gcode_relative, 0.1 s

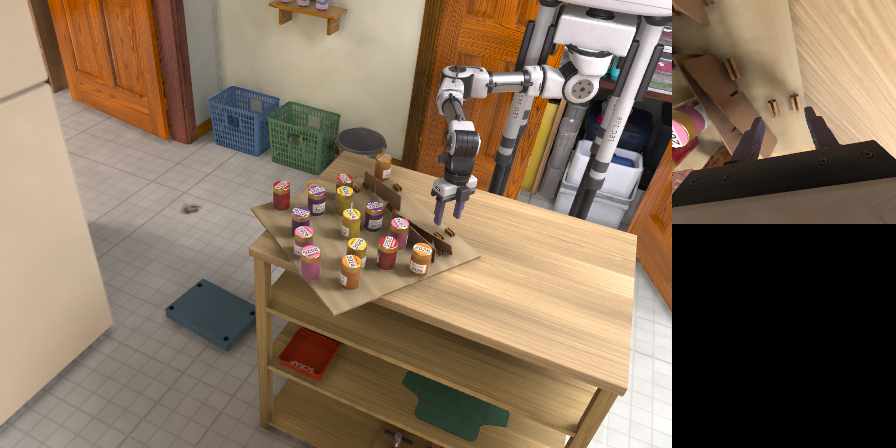R 740 -207 915, 0 0 -100, -82 57 0, 56. Base. Camera 1973 -10 1783, -73 -31 -60, -43 90 6

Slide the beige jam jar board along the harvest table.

G91 G1 X0.1 Y0.2 Z-8.2 A0.0 B0.0 C0.0 S61.9
